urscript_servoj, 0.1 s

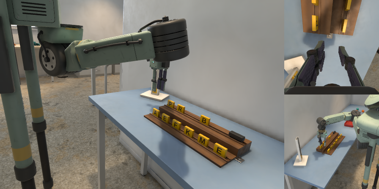R joints 50 102 -80 120 -75 92 -39, 628 82 895, 0 0 -100, -94 -34 0, 32. Torso joints 618. Base. Camera 248 -659 1127, 36 88 -32, 93 -36 6
servoj([0.8722, 1.7807, -1.4033, 2.0878, -1.3067, 1.6089, -0.6774])
rq_move(186)
set_torso([0.618])
set_base([0.000, 0.000, 0.0000])

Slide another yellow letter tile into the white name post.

servoj([0.9762, 1.7374, -1.4599, 2.1746, -1.3720, 1.5660, -0.6474])
